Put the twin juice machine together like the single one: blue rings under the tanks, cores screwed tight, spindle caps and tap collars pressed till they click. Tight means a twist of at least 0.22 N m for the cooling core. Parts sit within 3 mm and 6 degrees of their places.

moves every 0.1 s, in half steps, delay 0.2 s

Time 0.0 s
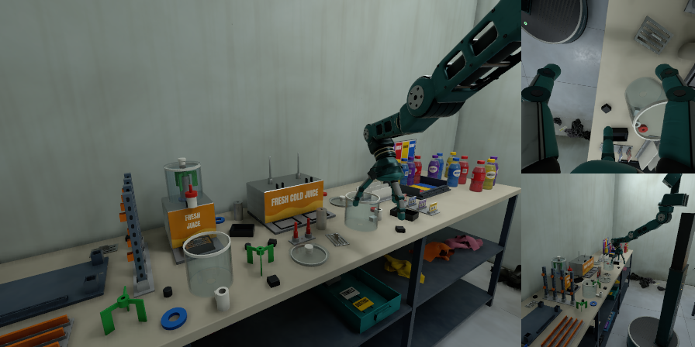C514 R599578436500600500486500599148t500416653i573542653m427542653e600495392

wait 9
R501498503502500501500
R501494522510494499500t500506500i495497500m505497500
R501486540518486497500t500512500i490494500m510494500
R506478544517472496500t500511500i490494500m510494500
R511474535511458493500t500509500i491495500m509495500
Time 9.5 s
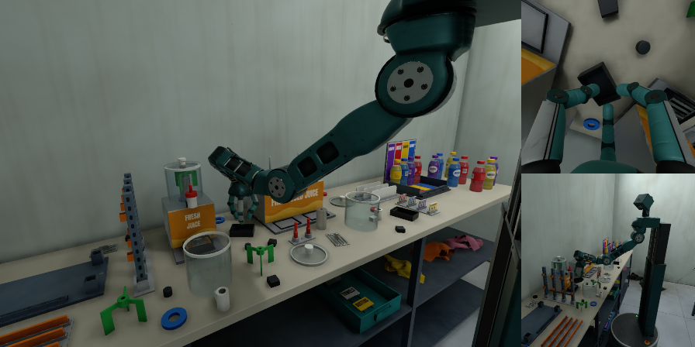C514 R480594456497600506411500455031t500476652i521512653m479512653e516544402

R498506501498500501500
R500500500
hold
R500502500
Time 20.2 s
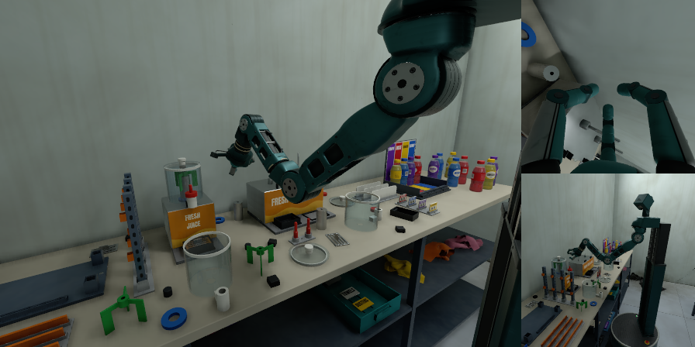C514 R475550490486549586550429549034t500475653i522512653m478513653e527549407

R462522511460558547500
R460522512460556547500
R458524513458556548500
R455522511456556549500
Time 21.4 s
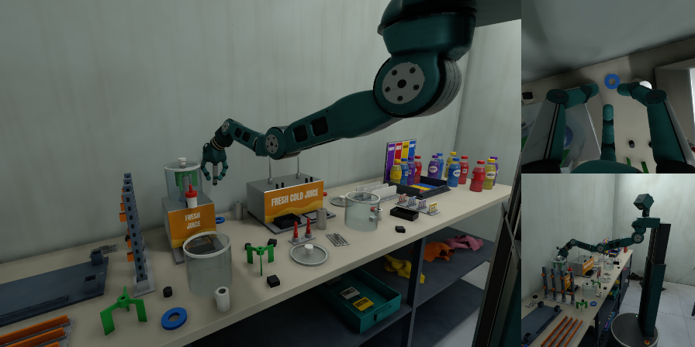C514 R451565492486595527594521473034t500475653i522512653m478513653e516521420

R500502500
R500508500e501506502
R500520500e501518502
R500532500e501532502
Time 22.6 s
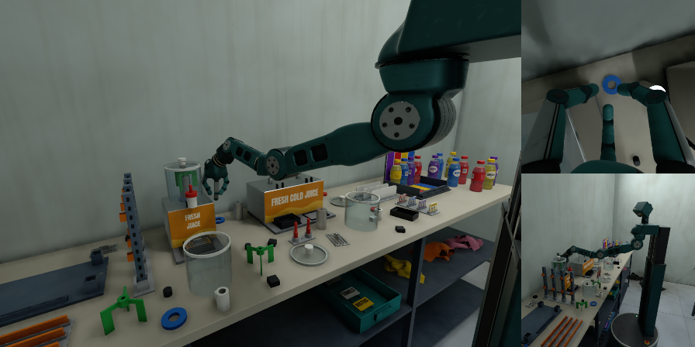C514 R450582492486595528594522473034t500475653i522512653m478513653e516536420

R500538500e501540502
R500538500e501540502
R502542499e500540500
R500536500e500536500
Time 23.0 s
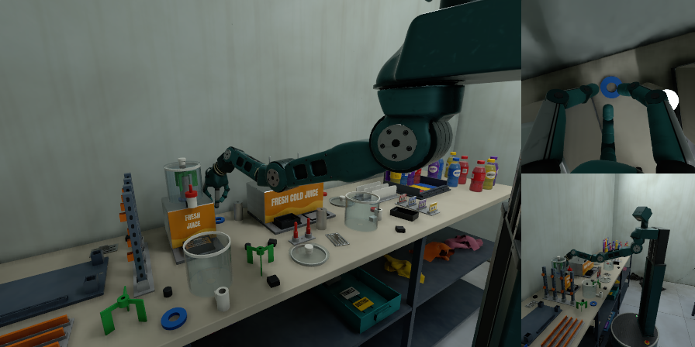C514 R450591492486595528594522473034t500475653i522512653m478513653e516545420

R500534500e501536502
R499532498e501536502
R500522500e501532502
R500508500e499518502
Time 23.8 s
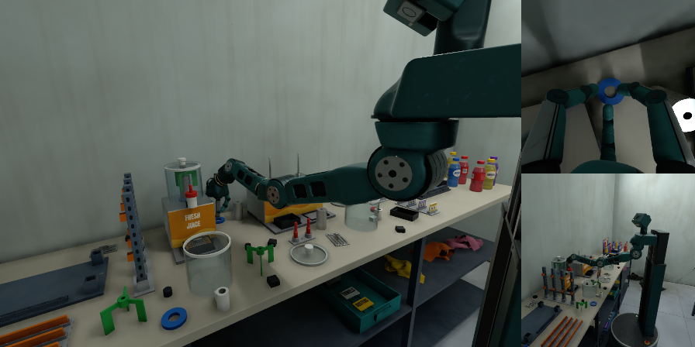C514 R451601492486595528594522473034t500475653i522512653m478513653e516558420

Rt500501500
Rt500511501i499499502m502499502
Rt500530498i500500506m503498506
Rt500548489i495497508m505497507
Rt500546483i498499507m505497506
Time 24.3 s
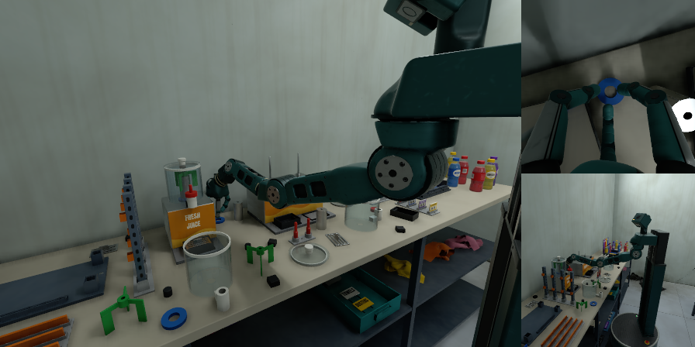C514 R451601492486595528594522473029t500481654i522512654m478512654e516558420

Rt500529486i494496502m505497503
hold
Rm503498500
Rt500497502i496498496m504498496
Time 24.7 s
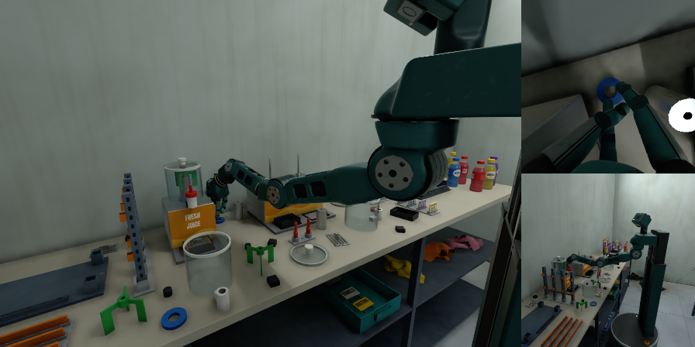C514 R451601492486595528594522473032t500530639i519511662m482510662e516558420

Rt500485510i494497484m505497483
Rt500478512i497498465m501499464
Rt500477510i505503457m496502458
Rt500482507i506503468m492504471
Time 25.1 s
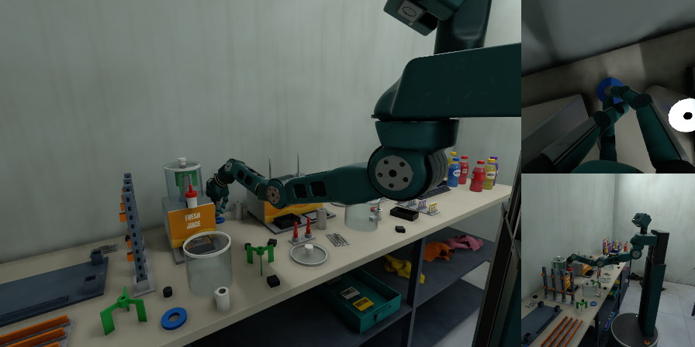C514 R451601492486595528594522473013t500523644i509505651m491505651e516558420

Rt500483509i504502481m497502484
Rt500491504i503502497m497502493
Rt500494502i502501498m498501496
R500502500i501501498
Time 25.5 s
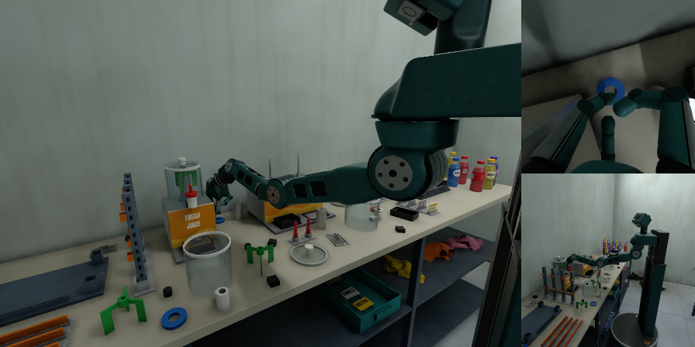C514 R451601492486595528594522473011t500505651i515509614m484509616e516558420

R500510500
R501516498498498501500
R501520498
R500520500
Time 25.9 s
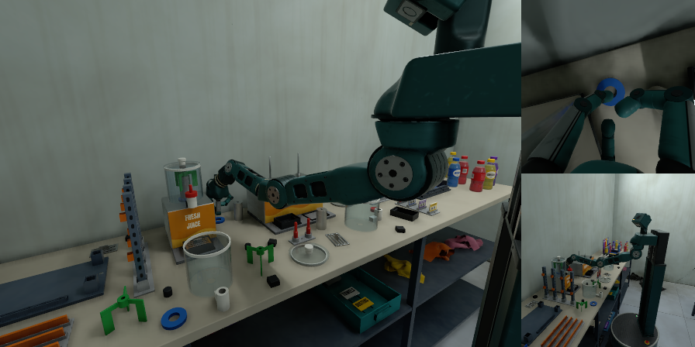C514 R451603492486595528594522473010t500500653i517510612m483510613e516558420

R500520500
R500518500
R500518500
R501516498
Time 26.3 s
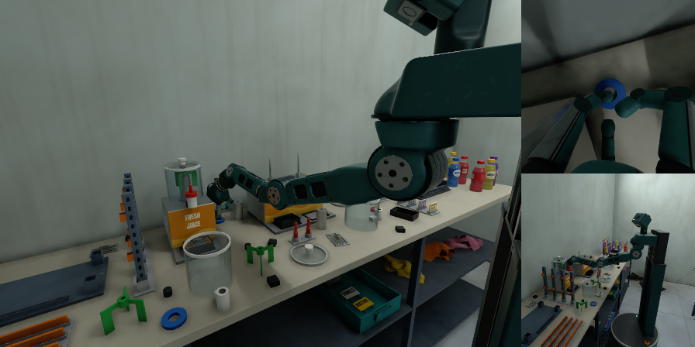C514 R451607492485595527594522474010t500500653i517510612m483510613e517558420

R502508493
R506504486
R513502475
R519502465
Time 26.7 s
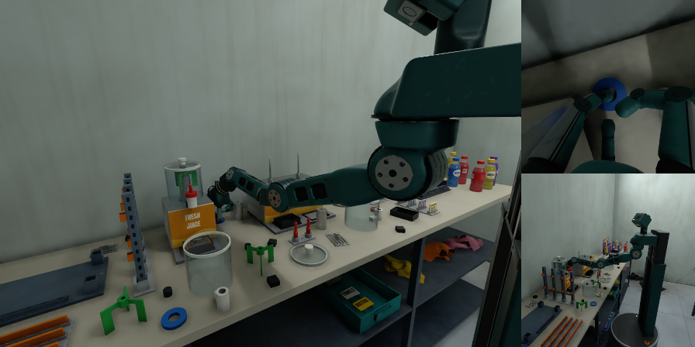C514 R451609491485595527594522474010t500500653i517510612m483510613e517560420

R520502461
R521502460
R522502462
R522502462
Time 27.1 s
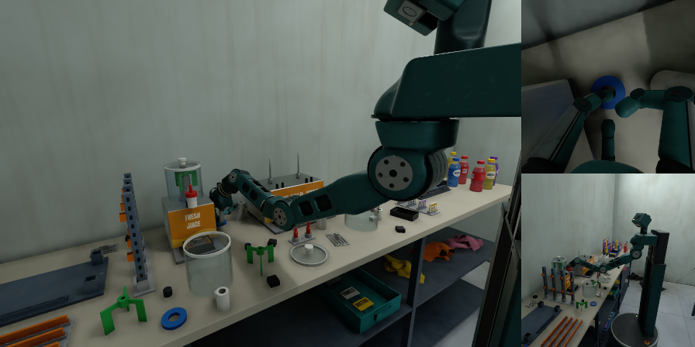C514 R455609484485595527594522474010t500500653i517510612m483510613e520572414

R520502463
R520502463
R520502463
R520502463
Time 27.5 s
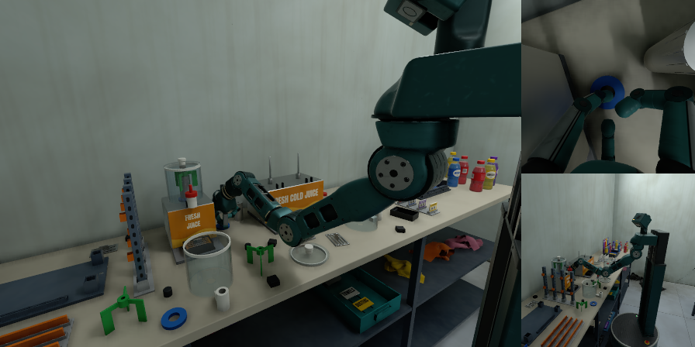C514 R460609475485595527594522474010t500500653i517510612m483510613e524582409

R518502463
R518502463t500501499
R520502463
R520500463
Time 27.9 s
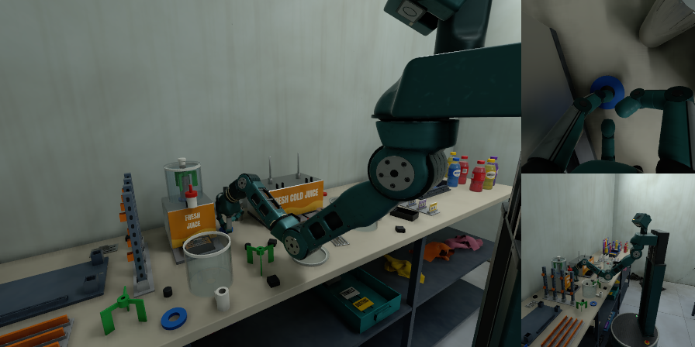C514 R464609467485595527594522474010t500500653i517510612m483510613e527588403

R520500463
R518500463
R518500463t500499501
R517500466
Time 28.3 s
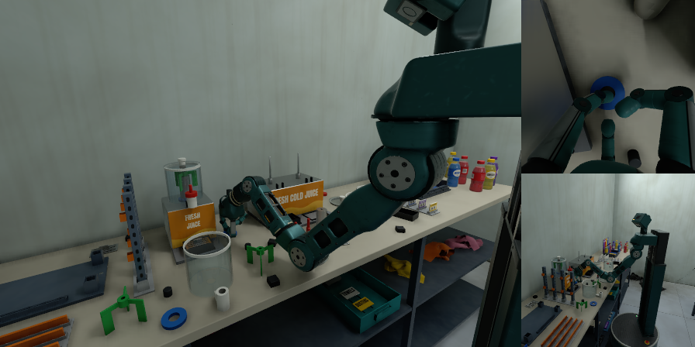C514 R468609459485595527594522474010t500501652i517510612m483510613e530594398

R511500480
hold
hold
hold
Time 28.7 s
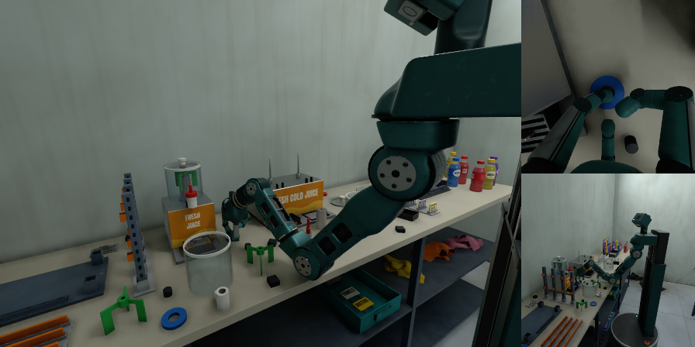C514 R471609453485595527594522474010t500500653i517510612m483510613e533597394

hold
R507476502506492492500
R514452504515482481500
R521450508528468467500
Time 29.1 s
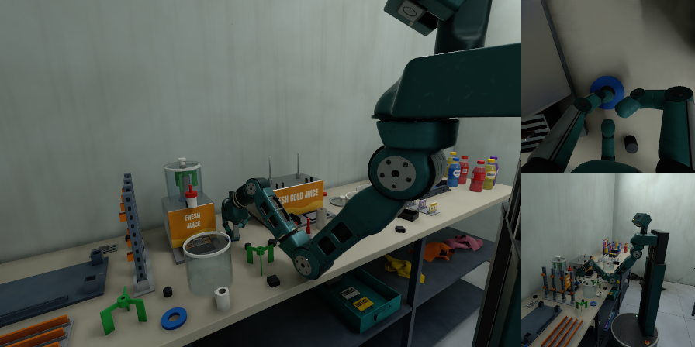C514 R472609453486595527594521475010t500500653i517510612m483510613e533597394

R526462511537454456500
R520462511543444454500
R510458512545440455500
R493454512548440458500
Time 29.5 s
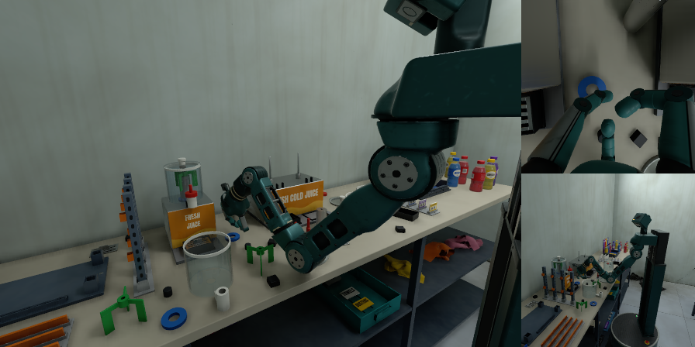C514 R477599456500588547600497505010t500500653i517510612m483510613e528594396

R481450512549438462500
R472448512550438466500
R467448514551438468500
R467454516551436468500
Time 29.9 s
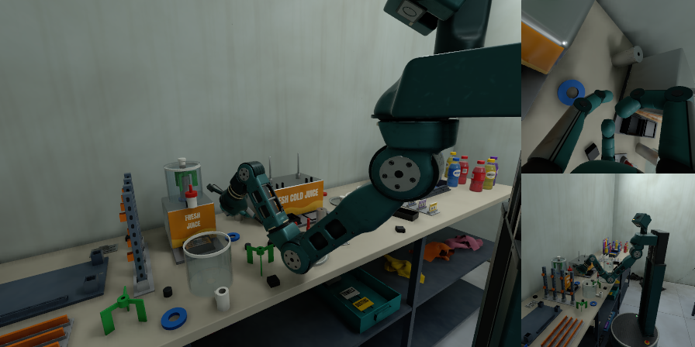C514 R475588459495566575582460541010t500500653i517510612m483510613e525593394

R467458516550436466500
R471464515550436464500
R472466512550436464500
R478472509549440462500
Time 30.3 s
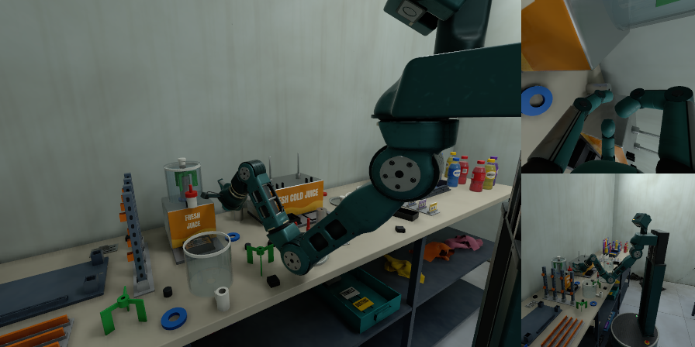C514 R467577463468538587545426549010t500500653i517510612m483510613e525593394

R481476506550444458500
R486480502551444455500
R489484499551446453500
R494490495552448449500
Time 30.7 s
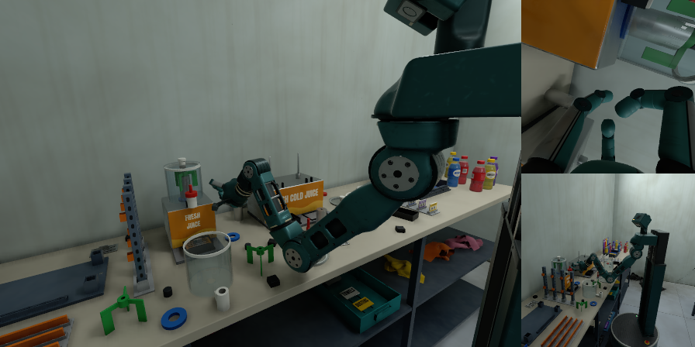C514 R461571464439521576500404527010t500500653i517510612m483510613e526593396

R500494492549450448500
R505500490547448448500
R511504488545446447500
R517510487542444446500
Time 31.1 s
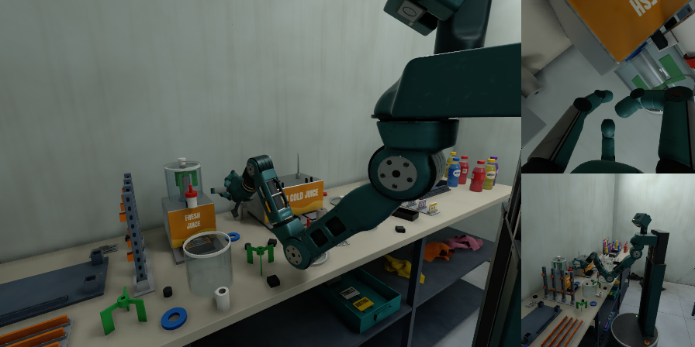C514 R460569462420523556461409482010t500500653i517510612m483510613e527592398

R519516486540444446500
R523520485538444445500
R525522484536442445500
R523526487534440446500
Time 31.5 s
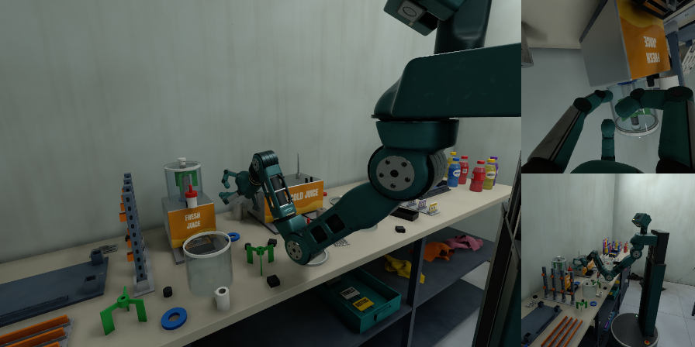C514 R464572459415544531448442438010t500500653i517510612m483510613e528591401

R521532487531438445500
R520536490529438443500
R519540494527438444500
R517544501523438443500
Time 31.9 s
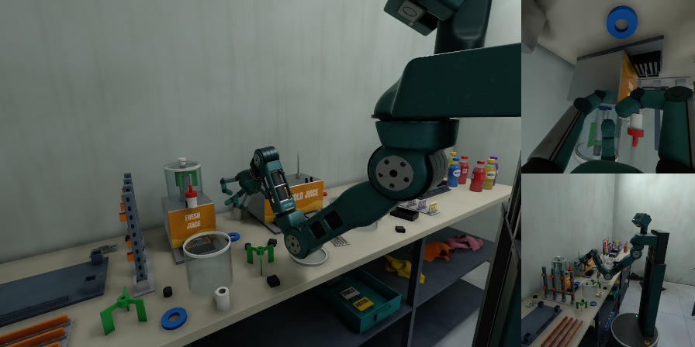C514 R469579456431572509468480407010t500500653i517510612m483510613e528588404

R516546506520438442500
R515548508518438442500
R516550510515440445500
R514550512513446452500
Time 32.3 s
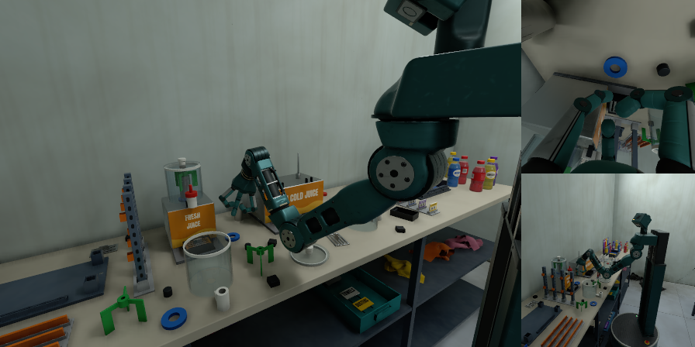C514 R474589456466594498511502401010t500500653i517510612m483510613e525585406

R509546510510458464500
R506526505504478480500
R502508501
hold
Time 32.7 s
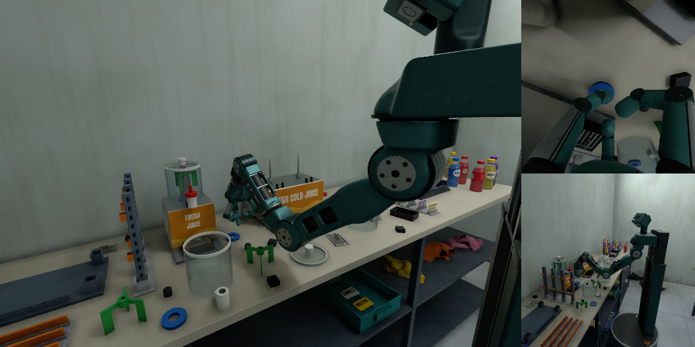C514 R477600458499600499546500411010t500500653i517510612m483510613e522583405

hold
Rt500496501i501501504m499501504
Rt500476507i509505522m491505521
Rt500453508i530517538m470517538
Rt500434501i544525534m456525534
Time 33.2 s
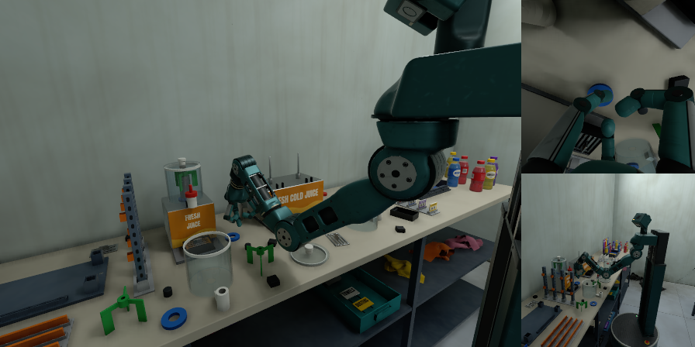C514 R478600458500600499547500412012t500497654i518510615m482510615e522583405

Rt500443495i546527518m454527518
Ri529517503
Rt500482494
Ri504502499m496502499
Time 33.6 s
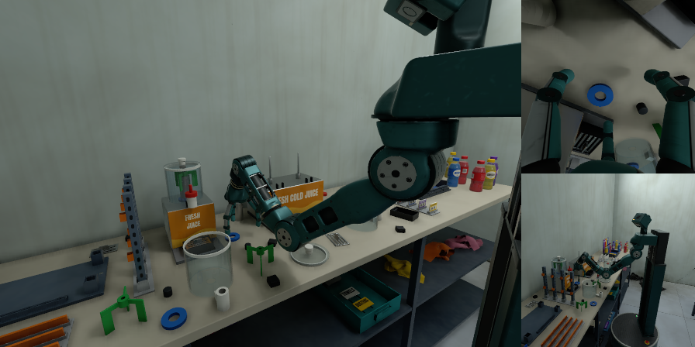C514 R478600458500600499547500412133t500427657i565538654m435538654e522583405

hold
Rt500505500i495497500m504498500
R500496500t500511500i490494500m509495500
Rt500513500i490494500m509495500
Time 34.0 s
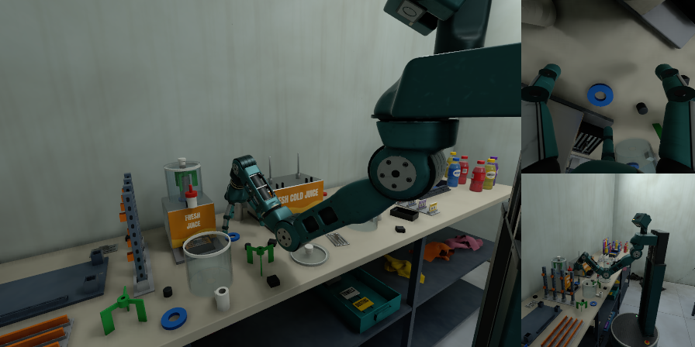C514 R478600458500600499547500412148t500416652i573542653m427542653e522583405

R498496501t500509499i491495499m509495499
R498496499t500506499i491495499m509495499
R495498497t500504500i490494500m509495500
R495502497t500505500i489494500m510494500
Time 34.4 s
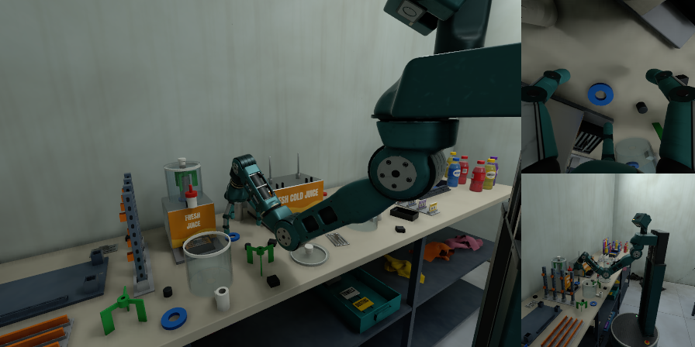C514 R477599458500600499547500412122t500430652i559534653m439535653e521583405

R495504497t500507500i489494500m510494500
R494504495t500508500i489494500m510494500
R493502496t500509500i489494500m510494500
R493504496t500508500i495497500m510494500
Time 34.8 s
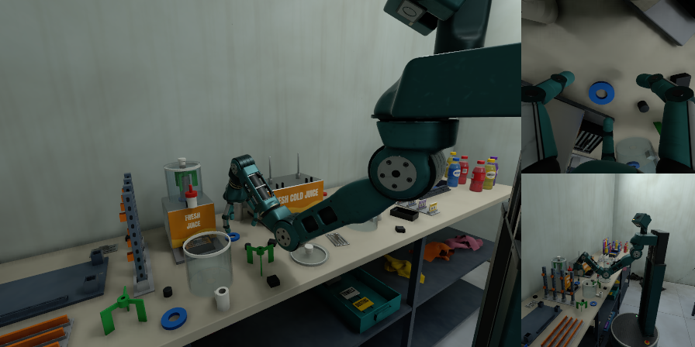C514 R476600458500600499547500412099t500437652i547527652m451528653e521582405

R493504498t500508500i496498500m504498500
R495504497t500508500i497498500m504497500
R494502495t500511500m503498500
R493504496t500502500i496498499m505497499
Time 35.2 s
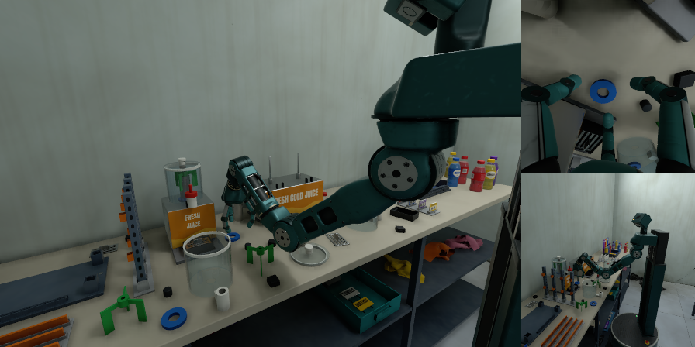C514 R475600457500600499547500412079t500448652i539523652m460523653e520583404

R493504496t500506499i489493498m512493498
R493504496t500503500i499500500m501500500
R495504497t500507499i495497499m504497499
R495504497t500501501i505503501m495503501
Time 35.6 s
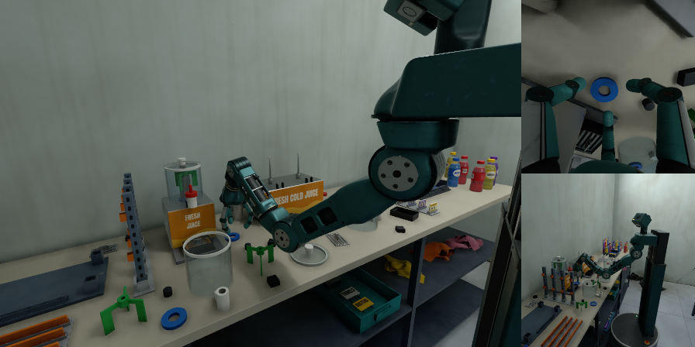C514 R473601456500600499547500412062t500455652i532519651m468518652e520583404

R495502497
R495502497
R495502497
R497504497
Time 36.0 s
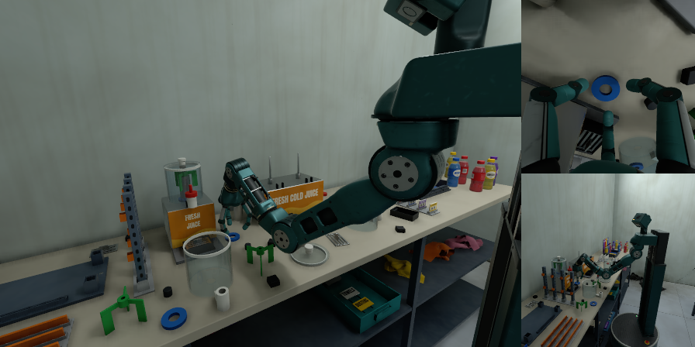C514 R472602455500600499547500412066t500458653i535520652m465520652e519583403

R498504499
R498504499
hold
R500502500
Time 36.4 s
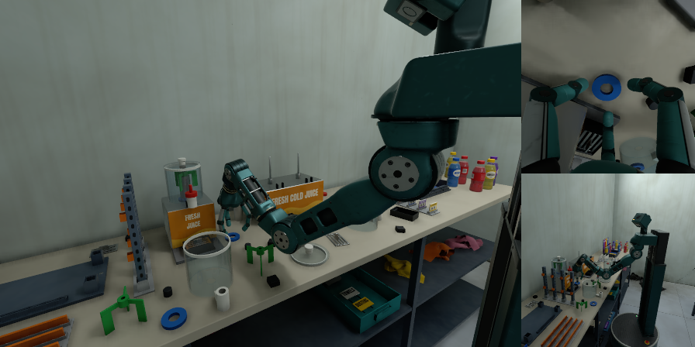C514 R471603455500600499547500412067t500457653i536521652m464521653e519583403

R500504500
hold
R500502500
R498502501
